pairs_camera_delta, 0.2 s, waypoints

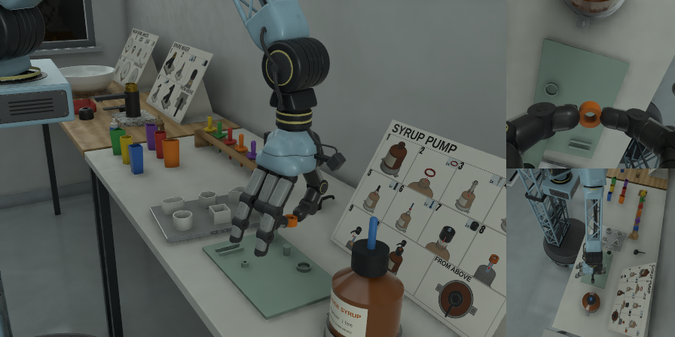R 66 95 936, -1 94 35, -74 23 -63, 20, tips 0 -23 158, 30 98 175, 0 20 160, -30 99 175. Camera 576, 0 -93 -36

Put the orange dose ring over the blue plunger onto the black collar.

position x=+34 y=-26 z=-49 rotation rx=-0.1 ry=+7.5 rz=+2.8 grip=-15 thumb thumb_x=+0 thumb_y=+4 thumb_z=-2 index index_x=+0 index_y=-2 index_z=+1 middle middle_x=+0 middle_y=-7 middle_z=-3 ring ring_x=+0 ring_y=-1 ring_z=+0
